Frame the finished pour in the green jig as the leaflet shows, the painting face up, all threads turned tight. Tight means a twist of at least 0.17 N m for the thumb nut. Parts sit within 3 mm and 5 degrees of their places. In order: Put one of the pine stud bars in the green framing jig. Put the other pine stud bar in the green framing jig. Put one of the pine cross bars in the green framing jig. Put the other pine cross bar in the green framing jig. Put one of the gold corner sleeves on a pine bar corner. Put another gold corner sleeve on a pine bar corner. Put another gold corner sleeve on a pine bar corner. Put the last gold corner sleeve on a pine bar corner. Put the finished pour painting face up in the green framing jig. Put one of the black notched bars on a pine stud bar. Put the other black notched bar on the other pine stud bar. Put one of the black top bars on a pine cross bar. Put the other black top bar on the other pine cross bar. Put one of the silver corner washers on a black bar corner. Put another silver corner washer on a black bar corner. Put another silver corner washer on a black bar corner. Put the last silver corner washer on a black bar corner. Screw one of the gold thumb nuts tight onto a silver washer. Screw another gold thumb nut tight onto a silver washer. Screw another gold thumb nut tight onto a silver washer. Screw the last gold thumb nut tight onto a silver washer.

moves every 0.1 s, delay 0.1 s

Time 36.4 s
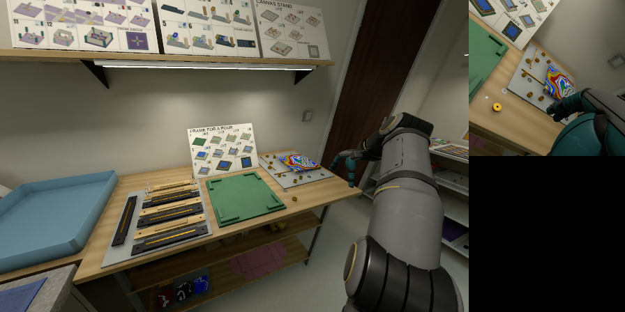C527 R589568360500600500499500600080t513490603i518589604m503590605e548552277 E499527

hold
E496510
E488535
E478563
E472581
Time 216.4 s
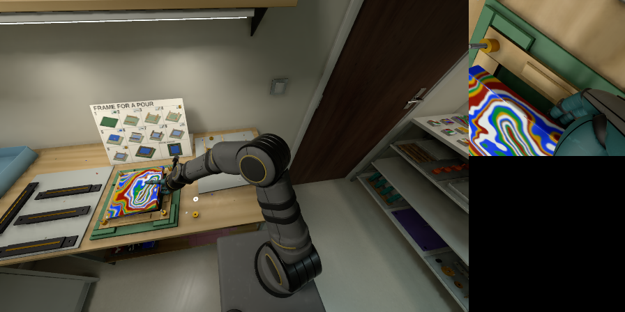C548 R418640338403522508522597504059t506493604i518565606m503565605e512555303 E491549

R498499502501495475500m500497500
R499501503502495475500
R499502503501494474500
R499503502501494474500m500499499
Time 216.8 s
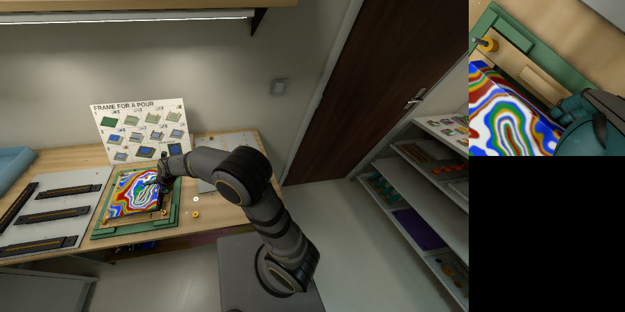C548 R417641338413549502549587507058t506493604i518565606m503563606e500557294 E491549

R499503502500495474500m500500499
R499504502500495475500m500502499
R499504502499495475500
R500505501498495476500m500501500
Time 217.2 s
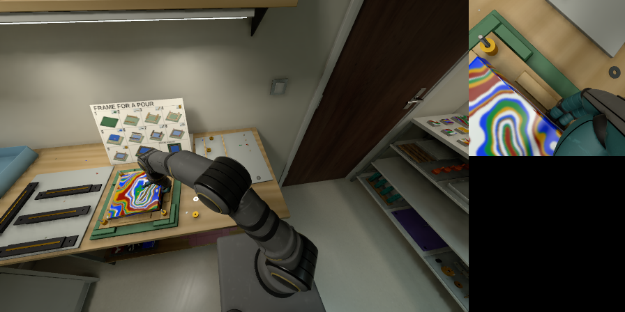C548 R417643339431572497571569511058t506493604i518565606m503564605e491564294 E491549

R500504501498496477500
R501504501500498479500m500500501
R501503500501499482500
R502502500502500484500
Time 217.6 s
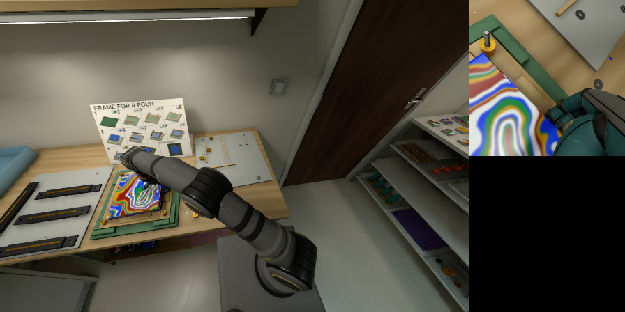C548 R417645339449586493585551513058t506493604i518565606m503564605e484573296 E491549

R503502501502500487500
R503501500502500489500
R503501500501500490500
R502501500501500491500
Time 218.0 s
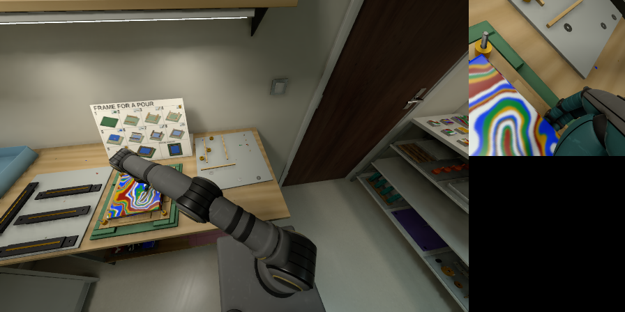C548 R418646339465594495592535514059t506493604i518565606m503565606e478585297 E491549

R502501500501500492500m500499499
R503501501
R505499501500500499500
R506498501500500502500
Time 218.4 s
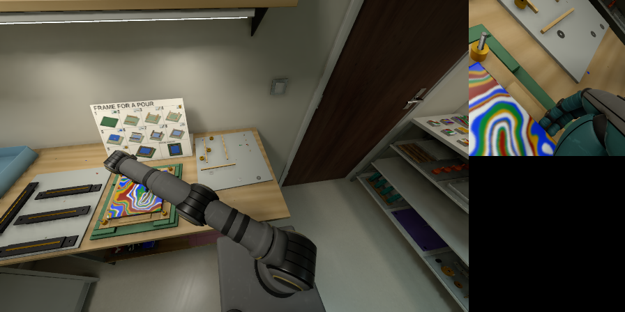C548 R419646339473596496595528514058t506493604i518564606m503564605e477591297 E491549

R506491501499500506500
R507481501499500509500
R507471501498500511500
R508465501498500512500
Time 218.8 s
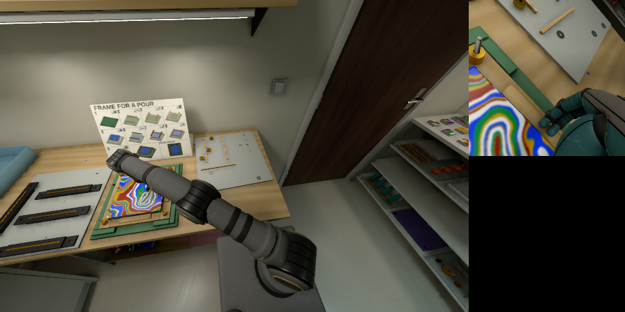C548 R421643339467594495593534514058t506493604i518564606m503564605e481580296 E491549

R506469501498500510500
R504479500
hold
R502496500500500501500
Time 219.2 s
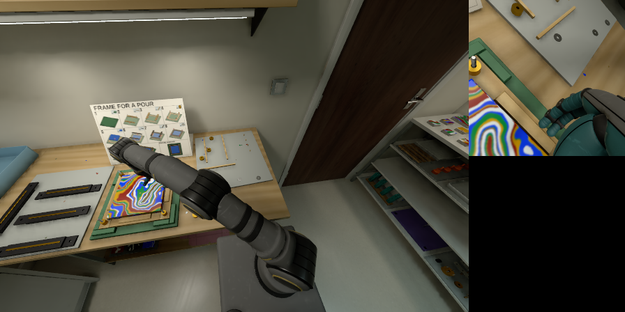C548 R422634339457590494589543513058t506493604i518564606m503564605e485572295 E491549

hold
hold
hold
R501490501
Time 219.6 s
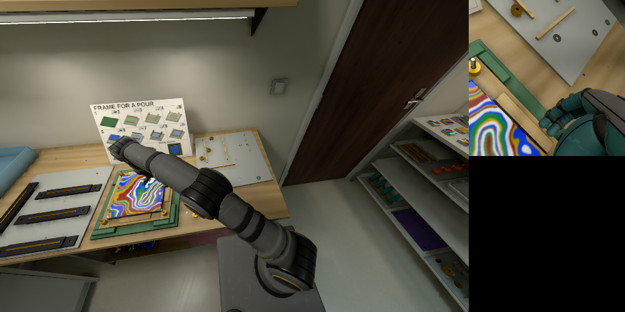C548 R422634339457590494589544513058t506493604i518564606m503564605e485571295 E491549

R501481501
R501481501
hold
hold
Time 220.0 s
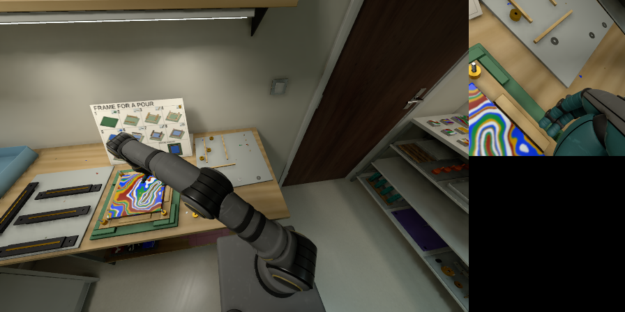C548 R422630339457590494589544513058t506493604i518564606m503564605e486571295 E491549

hold
hold
hold
B499504500
B498510500
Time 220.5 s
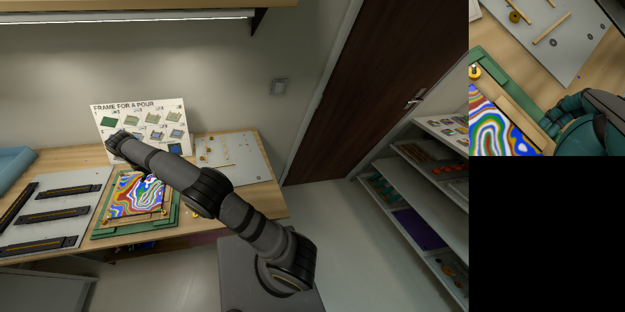C548 R422629339457590494589544513058t506493604i518564606m503564605e486571295 E491549

R499499500 B497517500
B496524500
B495531500
B494538500
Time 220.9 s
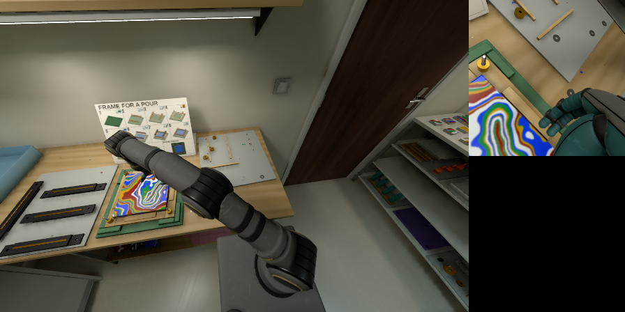C548 R421628339457590494589544513058t506493604i518564606m503564605e485571295 E491549

B492544500
B491550499
B490555499
B490560500
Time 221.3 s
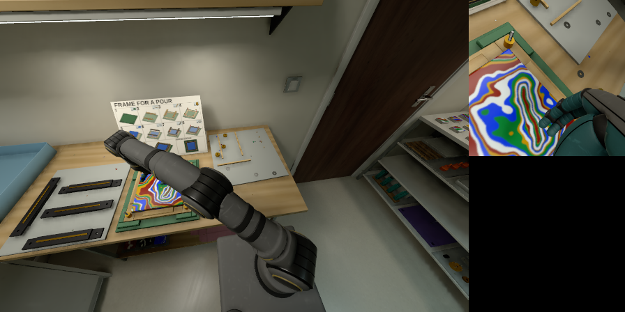C548 R421628339457590494589544513058t506493604i518564606m503564605e485571295 E491549

B489564500
B489567500
B488569499
B487572499
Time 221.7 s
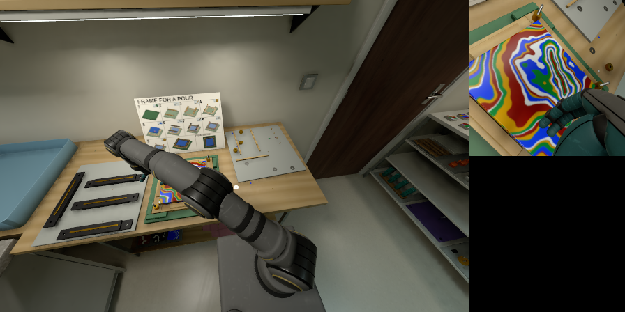C548 R422628339457590494589544513058t506493604i518564606m503564605e482571294 E491549

B487573500
B487574500
B487574500
B488573499
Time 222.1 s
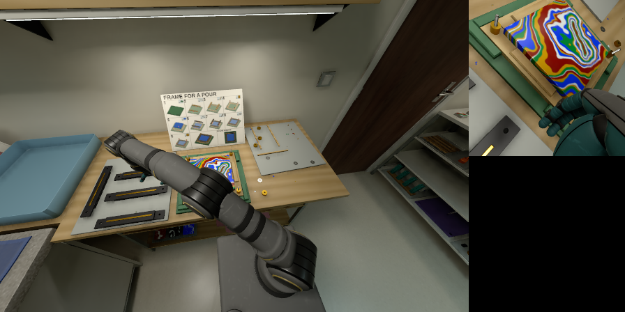C548 R422628339457590494589544513058t506493604i518564606m503564605e486571295 E491549

B488571499
B488569500
B488566500
B489562500
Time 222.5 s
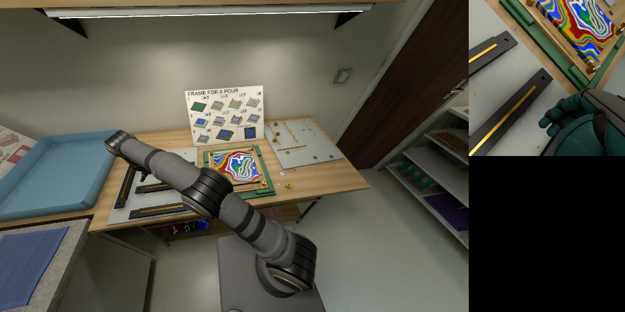C548 R422628339457590494589544513058t506493604i518564606m503564605e486571295 E491549

B490558499
B491553500
B492548500
B493542500
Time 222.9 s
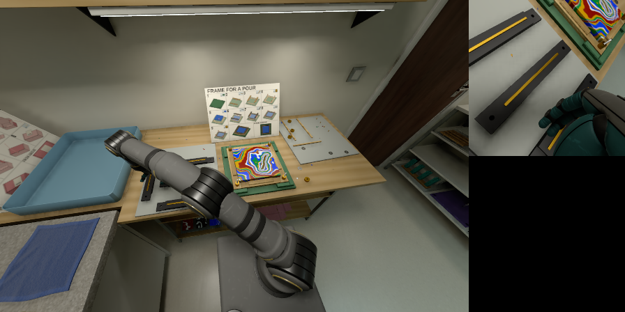C548 R422628339457590494589544513058t506493604i518564606m503564605e486571295 E491549

B494536499
B495529500
B496522500
B497515500
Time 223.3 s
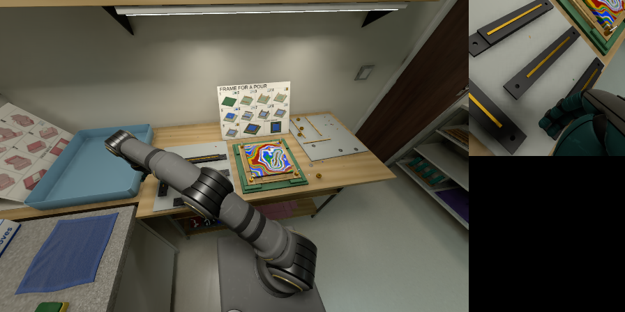C548 R422628340457590494589544513058t506493604i518564606m503564605e486571295 E491549

B498508500
hold
hold
hold
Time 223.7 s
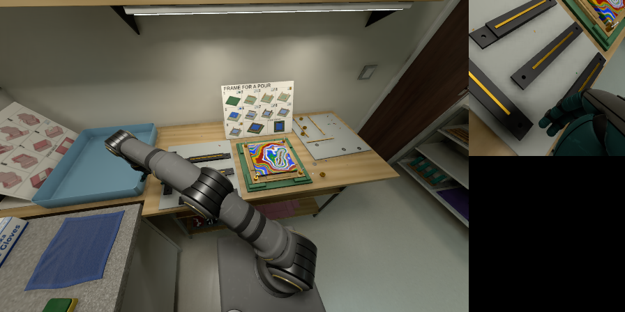C548 R422628340457590494589544513058t506493604i518564606m503564605e486571295 E491549

hold
R502499502500499500500t503501501i500501500m500503501
R510498512500494498500t506507501i500503500
R520498524501487497500t506513501
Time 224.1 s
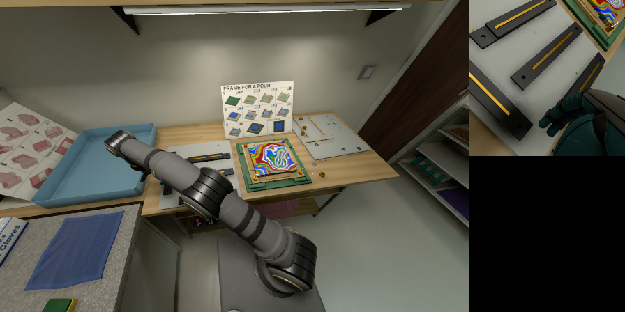C548 R422628340457590493589544514059t507493604i518565606m503565605e486571295 E491549

R531497539502477494500
R538496549503469492500t502509500
R542496553505463490500t501499500i500499500
R542496553506460490500t501506500i500494499m500497499
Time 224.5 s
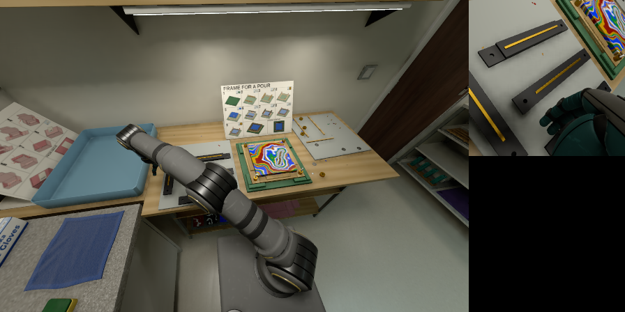C548 R431628351466593486585537537048t513506605i518567606m503567606e489569299 E491549

R540495550507458490500t500501500i500500499m500501500
R539496548508458491500t500503500i500501500m500501500
R538495546510458492500t500501500i500502500m500501500
R538496546511458493500t500503500i500502500m500501500
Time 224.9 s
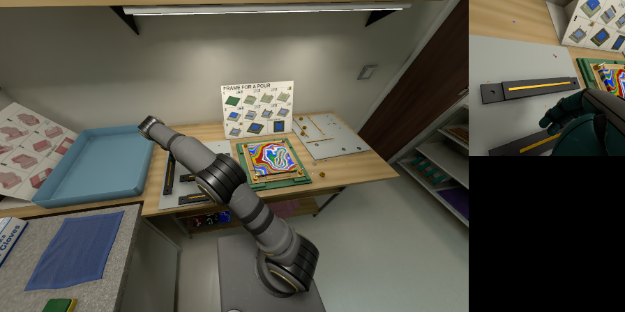C548 R443627365482596481566527570045t513508605i518565605m503566605e493566301 E491549

R539499546511458495500
R539504546512458496500i500501500
R537519543512458497500
R533533538512460498500
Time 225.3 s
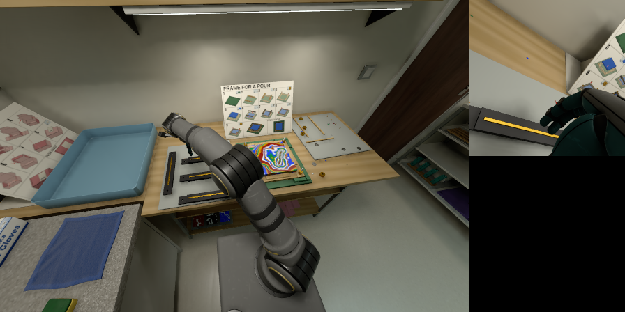C548 R457627382497599489523512597043t513511605i518567605m503567605e504559302 E491549

R523543526510467500500
R513544514507476501500
R505532504504486501500
hold
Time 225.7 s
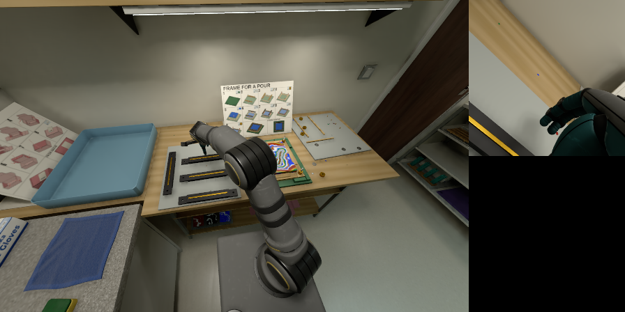C548 R465640391500600498488502599043t513511605i518567605m503567605e508559305 E491549

R501506500
hold
hold
hold
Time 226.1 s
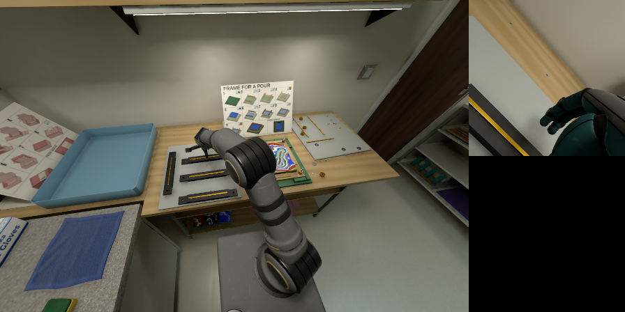C548 R465643391500600500484500599043t513511605i518567605m503567605e508559306 E491549

R497508500501500500500
R494516500
R493523500
R494525500
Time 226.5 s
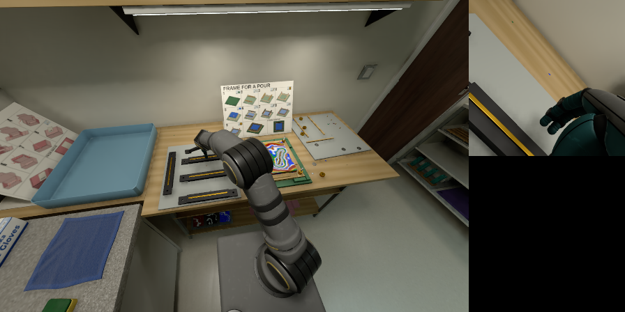C548 R463647391500600500484500599043t513511605i518567605m503567605e505561306 E491549

R498522500
R499518499
R501511500
hold
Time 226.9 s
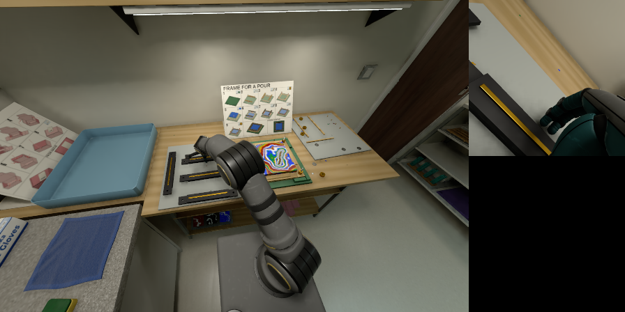C548 R462653391500600500484500599043t513511605i518567605m503567605e502564308 E491549

hold
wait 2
Rt500506500i500493500m500494500
hold
hold
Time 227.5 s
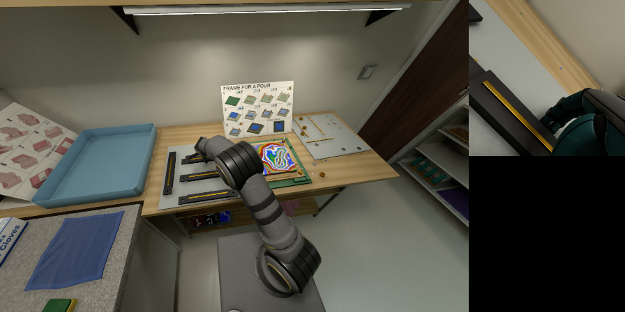C548 R462654391500600500484500599042t513512605i518566605m503566605e502564308 E491549

hold
Rt501504499i500496500m500498500
Rt501506499i500495500
Rt501508498i500494500m500497500
Rt501510497i499493499m500496499
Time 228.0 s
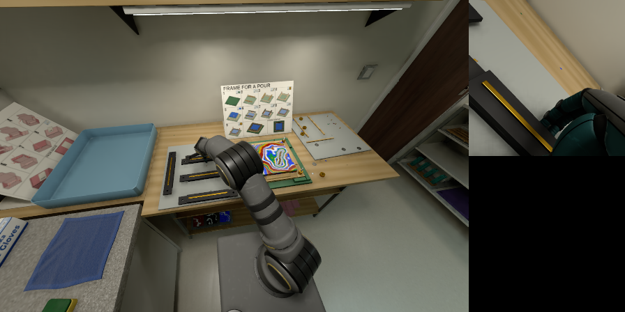C548 R462654391500600500484500599033t513516605i518561606m503562606e502564308 E491549

Rt501511497i499492498
Rt501512498
hold
hold
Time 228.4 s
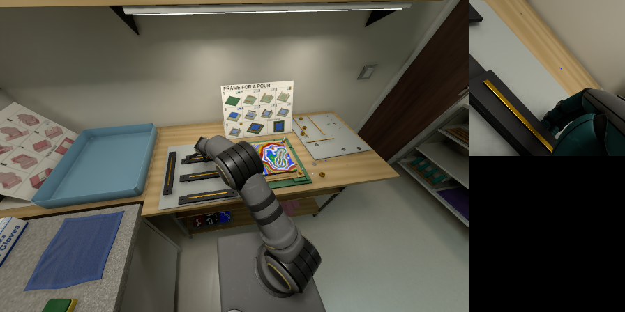C548 R462654391500600500484500599031t514516604i517560606m503561605e502564308 E491549

R501493500
R501488500
R501483500
R501482500
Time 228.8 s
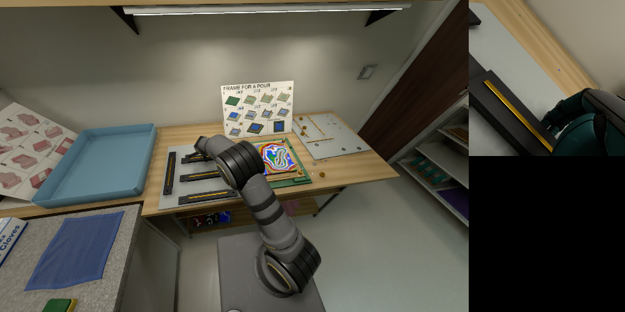C548 R462651390500600500484500599031t514516604i517560606m503561605e503563307 E491549

R501486500
hold
R501497500
hold
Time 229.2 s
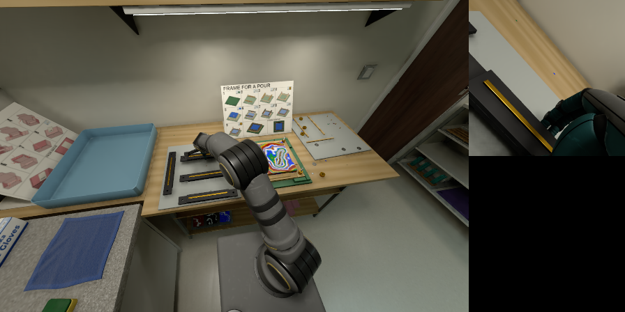C548 R462648390500600500484500599031t514516604i517560606m503561605e504562306 E491549

hold
R501485501
R502469501
R507448503
R516438505
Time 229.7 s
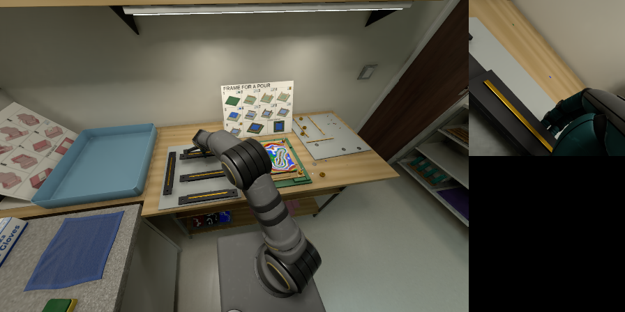C548 R462643391500600500484500599031t514516604i517560606m503561605e506561306 E491549

R535442511
R553456516
R568476520
R575490523
